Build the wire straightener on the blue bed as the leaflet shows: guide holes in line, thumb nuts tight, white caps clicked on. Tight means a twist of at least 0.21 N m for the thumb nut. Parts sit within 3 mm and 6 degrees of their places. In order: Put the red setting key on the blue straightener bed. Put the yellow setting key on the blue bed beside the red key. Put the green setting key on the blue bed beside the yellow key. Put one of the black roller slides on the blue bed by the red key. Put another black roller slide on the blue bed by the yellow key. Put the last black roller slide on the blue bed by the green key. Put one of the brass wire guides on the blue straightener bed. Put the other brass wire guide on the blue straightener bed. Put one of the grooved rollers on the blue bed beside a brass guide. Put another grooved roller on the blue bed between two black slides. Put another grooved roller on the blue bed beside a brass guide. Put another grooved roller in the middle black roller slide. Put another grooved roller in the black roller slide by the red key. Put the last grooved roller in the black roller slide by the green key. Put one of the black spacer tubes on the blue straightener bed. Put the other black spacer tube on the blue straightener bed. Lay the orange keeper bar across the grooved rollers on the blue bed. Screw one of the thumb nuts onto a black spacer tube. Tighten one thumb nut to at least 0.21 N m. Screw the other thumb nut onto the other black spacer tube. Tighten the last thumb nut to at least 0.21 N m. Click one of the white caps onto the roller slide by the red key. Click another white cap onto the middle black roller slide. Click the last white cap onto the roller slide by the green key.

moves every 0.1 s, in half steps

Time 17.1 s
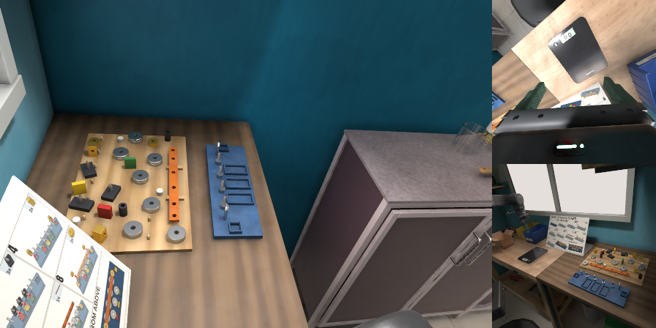C540 R528605265500600500469500405110e614517283

R502498501
B502497500
B508490499
B517481497
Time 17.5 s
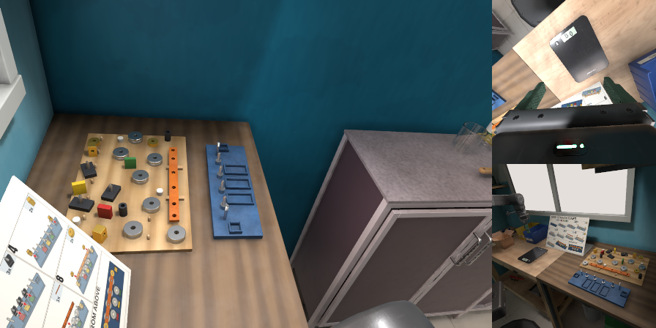C540 R527604268500600500469500405110e613517285

B526471495
B532463494
B537457494
B541453494
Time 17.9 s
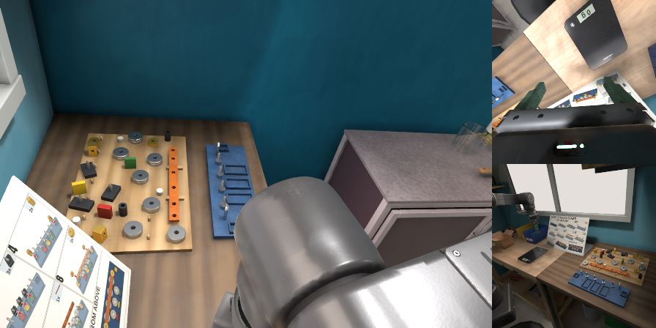C540 R518604290500600500467500406110e606517303

B543451493
B542451493
B540453493
B537457493
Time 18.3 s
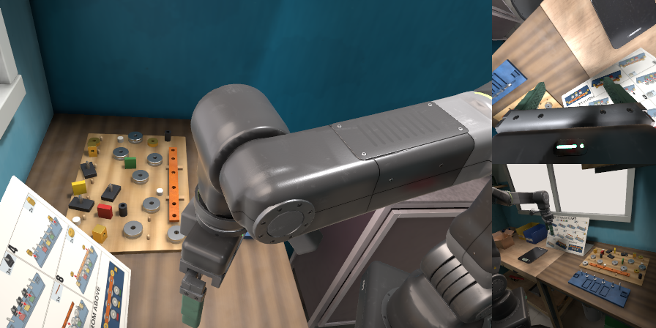C540 R508605318500600500465500406110e596517329

B532463494
B526471496
B518480497
B509490498
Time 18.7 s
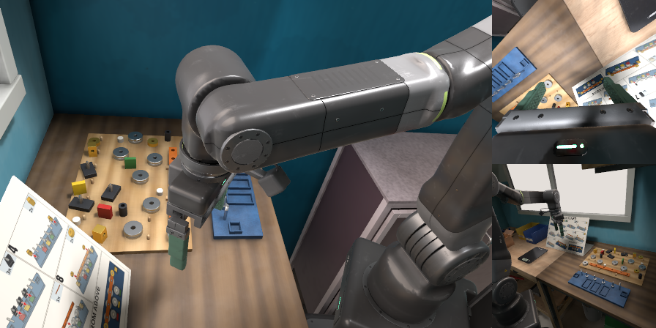C540 R502605334500600500464500407110e589517346

hold
hold
hold
hold
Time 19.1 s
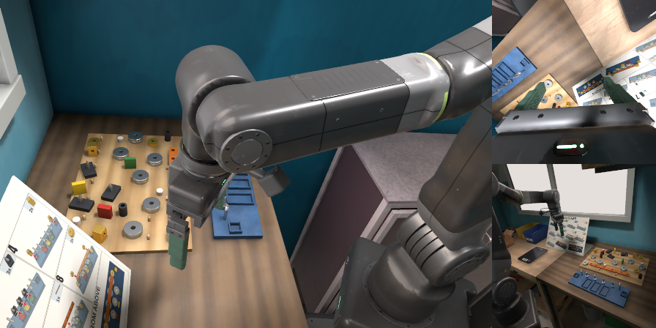C540 R502605334500600500464500407110e589517347

hold
hold
R500498503500500500470
R487500515500498500500
R470500530500496500500
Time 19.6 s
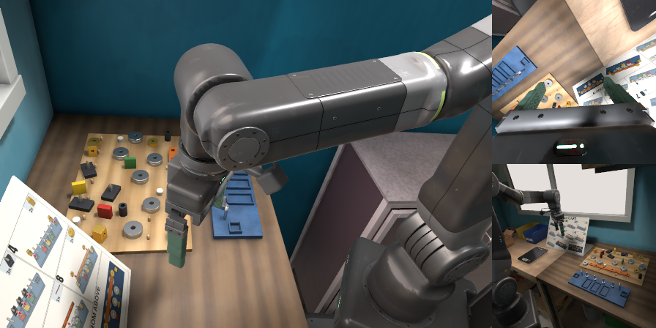C540 R501604335500600500464500407110e588517347

R449502548500494500500
R434502562500492500500
R427506572500490500500
R421508575500488503500
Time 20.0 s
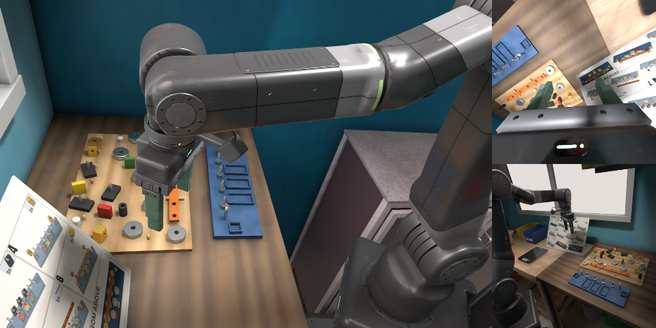C540 R488605347501600500470500405080e576521349

R421512575500488503500
R421514575500488500500
R423516573500488500500
R423520573502488501500
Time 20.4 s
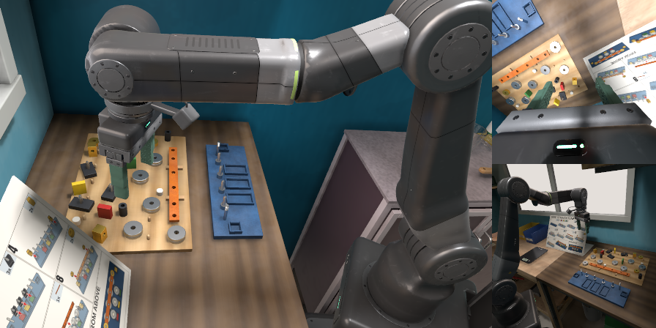C540 R471609363501600499479500402080e560529353

R425526573502490501500
R428532570502490501500
R434542562500490503500
R445548553500490503500
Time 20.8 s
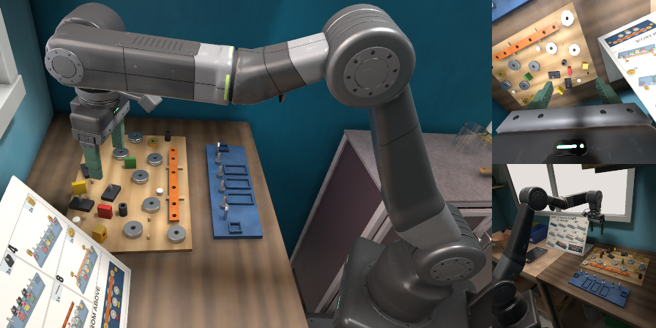C540 R455616378500600500487500401080e544541359

R466546534500492500500
R485536518500496500500
R496520505
hold
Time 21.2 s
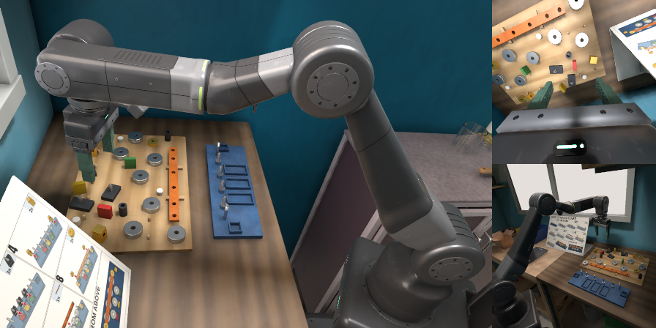C540 R450624383501600500490500400080e538547361

hold
hold
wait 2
R504496501
R506496500
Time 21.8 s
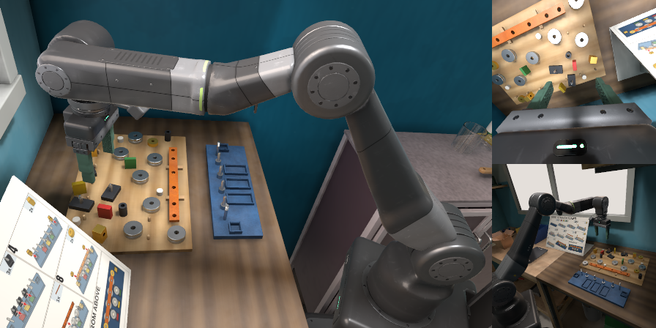C540 R450624383500600500490500400080e538547361

hold
R503498500
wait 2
R502516501500500500460
R501536498500500500460
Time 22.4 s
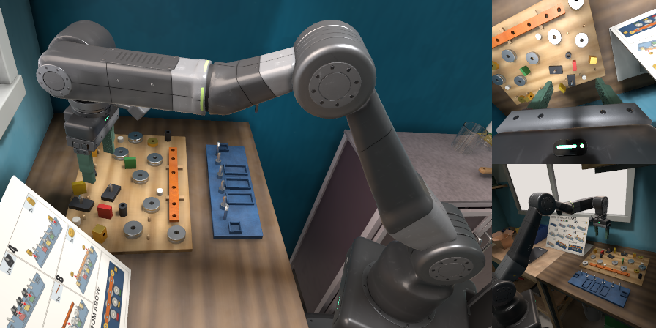C540 R450625383500600500490500400080e538547361

R501562498500500500460
R501576498
R500584500500500503460
R501580498500500503473
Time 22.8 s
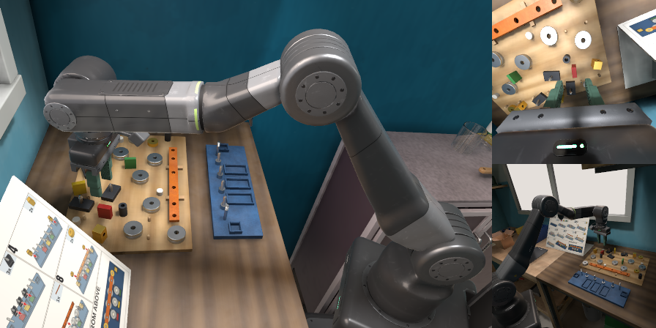C540 R450640382500600500490500400040e535551361

R503560500500500500500
R503538500
R502518501
hold
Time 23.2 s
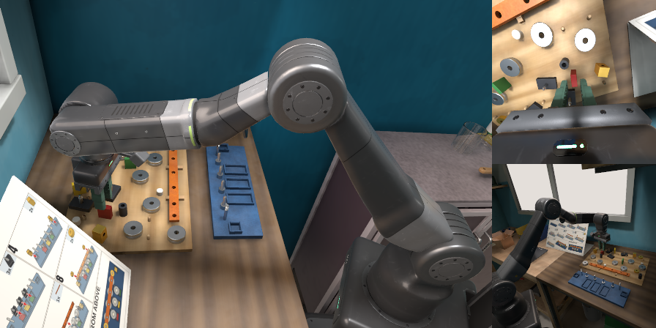C540 R450650382500600500490500400023e532554361

hold
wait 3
R503512500500498500500
R503526500500496500500
R503532500
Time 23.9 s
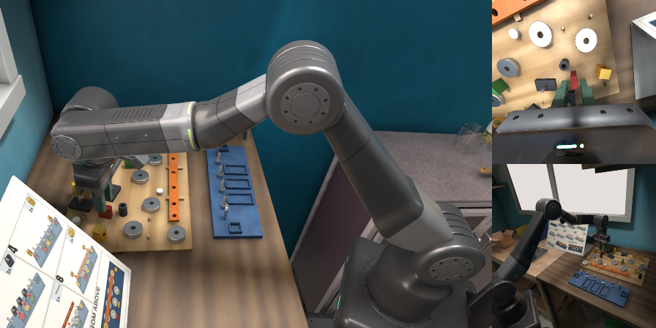C540 R450653382500600500491500400023e531555361

R502526501499500502477
R503514500
R503504500500500500500
R503498500
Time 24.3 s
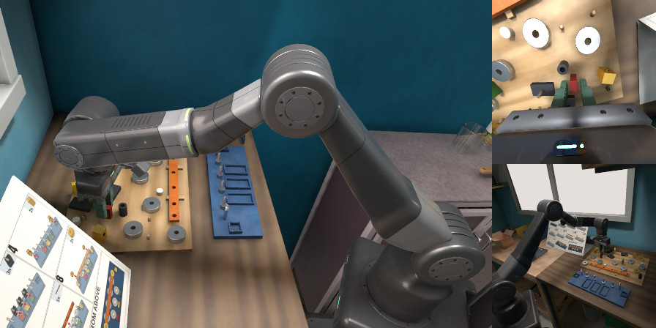C540 R450657382500600500492500400015e530556361

hold
hold
R502494501
R502480501
R502460501
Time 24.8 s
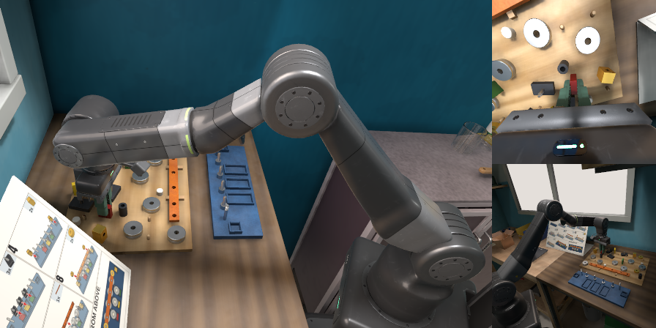C540 R450655382500600500492500400011e530556361

R509440502500496500500
R520428507500488500500
R551434517500466500500
R583450525500444500500
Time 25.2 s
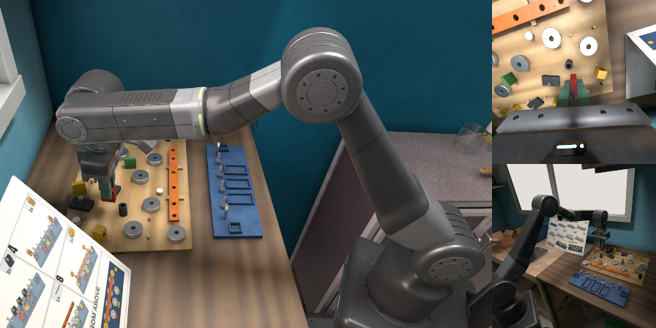C540 R454643384500600500504500400011e537548362

R604466532500434500500
R608478536500434500500
R609488535500434500500
R609494535501432498500
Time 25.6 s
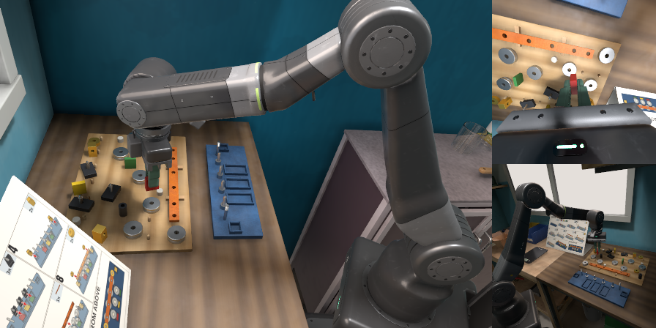C540 R474638390499600499545500410011e554534365

R609500535501432498500
R609504535501432498500
R609506535500434500500
R609510535500434500500
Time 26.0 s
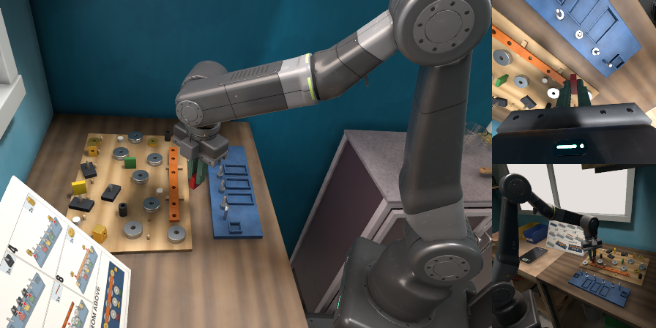C540 R500639398499600500585500448011e568525367

R608516533500432500500
R606522532501432498500
R599530531501436498500
R587538527501442498500
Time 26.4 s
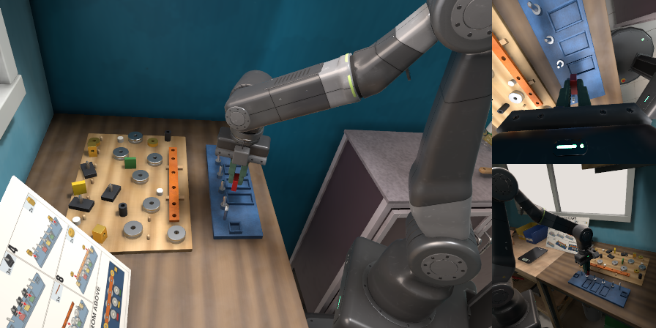C540 R522644405500600500600500494011e578521369

R558538518500458500500
R530532507500476500500
R512520502
hold
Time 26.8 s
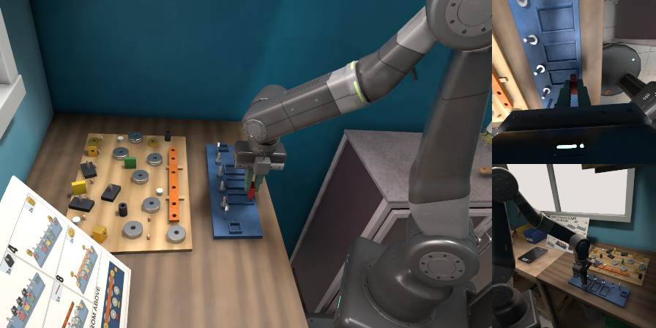C540 R530651407500600499599500515011e578521371

hold
hold
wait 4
R500506500
R503514500
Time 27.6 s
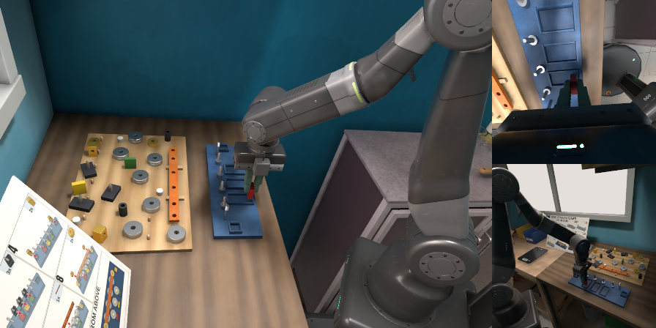C540 R530652407500600500599500515011e577521372

R503516500
R503512500
R503512500
R503512500
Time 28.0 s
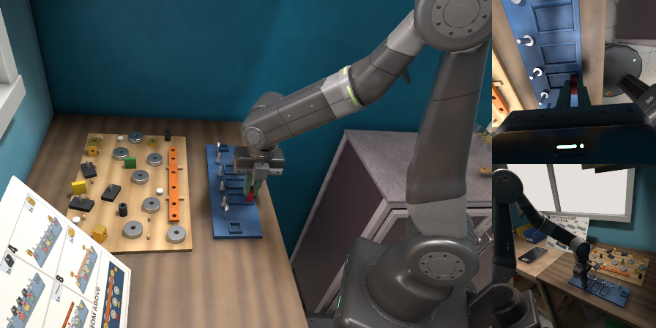C540 R530655407500600500599500515011e575523373

hold
hold
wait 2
R501502498502500501510
R501502498500500500509
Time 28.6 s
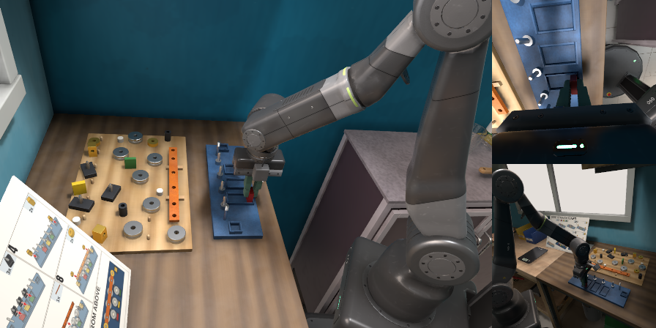C540 R530655407500600500599500515011e574523373

hold
R500502500500500500500
hold
R501498498
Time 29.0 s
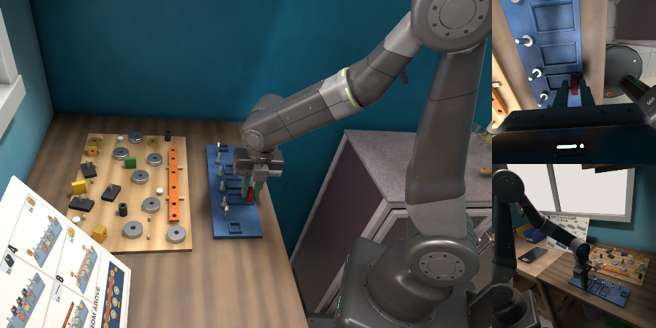C540 R530656407500600500599500515020e574523373

R501488498
R503472500
R491456498500504500500
R470446496497510500500
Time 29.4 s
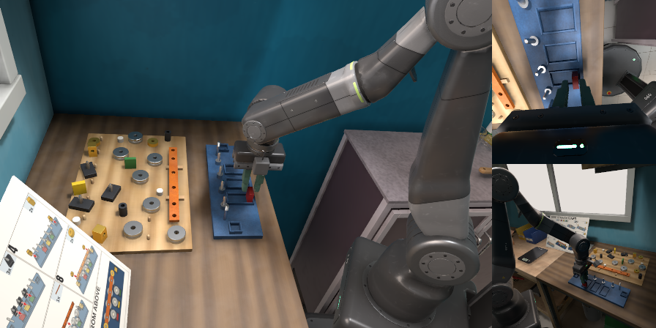C540 R529649407500600500599500513020e578521371

R444450492496520499500
R421466491496530499500
R408480488494534500500
R404488487494534500500
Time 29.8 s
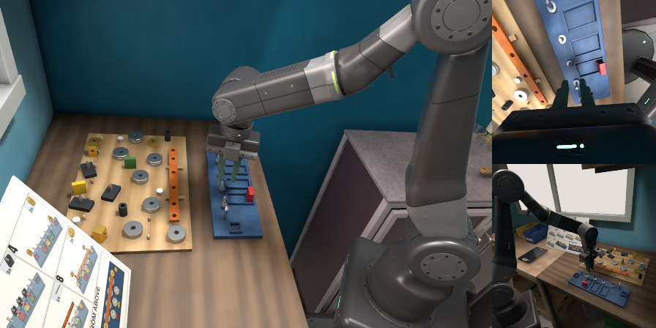C540 R511642405500600496600500491020e573523371

R405490488493534502500
R405494488493536502500
R405496488493536502500
R404498487495534503500
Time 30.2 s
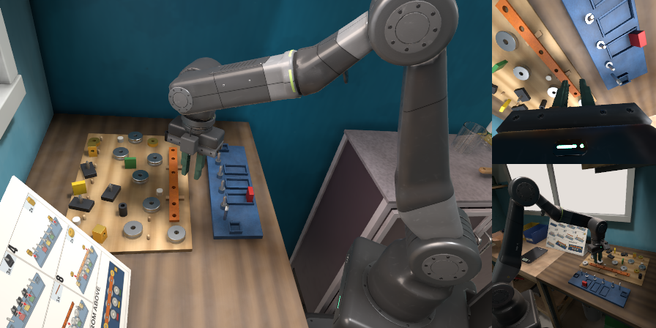C540 R491641403498600492594499466020e561529372

R405498488495534503500
R405500488495536503500
R404502490495536503500
R402502489496536505500
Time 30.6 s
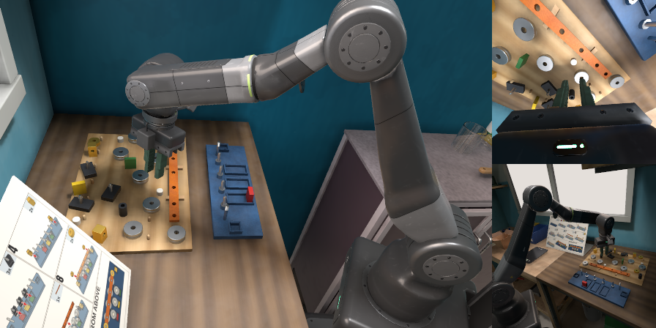C540 R470642401494599490582499442020e549538373

R404504490495534506500
R405506488495534506500
R404510490495536506500
R404512490496536505500
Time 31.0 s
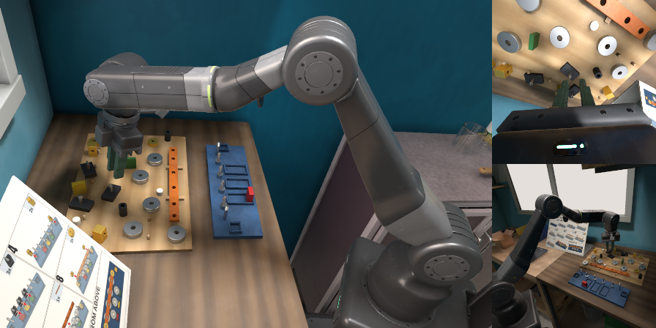C540 R449644398487599489564499423020e538549373

R408514491498534506500
R416518492498532506500
R433520493498524506500
R456522497499514504500
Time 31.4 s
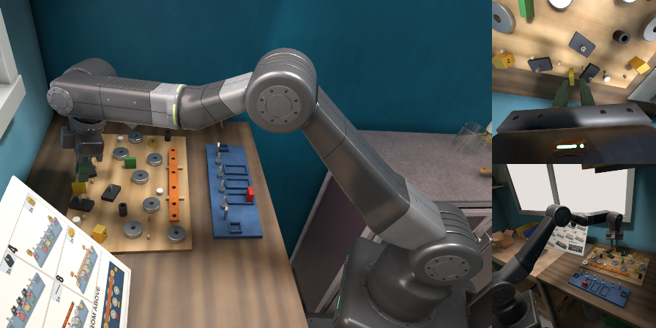C540 R433647397483598490548500412020e527562372

R480514499500508503500
R494506500
R500500500499500502500
hold
